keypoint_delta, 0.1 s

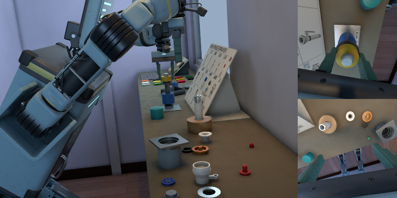R 83 128 1125, 0 100 0, -8 0 -100, 110. L 53 264 1552, -1 100 0, -99 0 15, 47. Base. Camera 412, -2 22 97, 100 10 0

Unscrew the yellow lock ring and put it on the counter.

R500500500 L500500501507500472490500531 B500500500
